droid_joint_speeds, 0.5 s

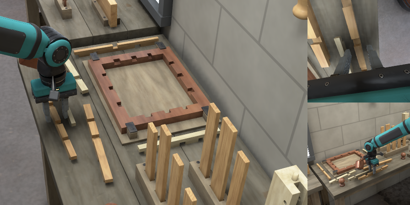R joints -1 10 113 0 57 -71, 705 15 730, 0 0 -100, -95 32 0, 38. Camera 139 -931 1662, 55 55 -63, 74 -67 5

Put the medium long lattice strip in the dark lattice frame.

[0.00, 0.01, 0.01, 0.00, -0.03, 0.00, 0.66]
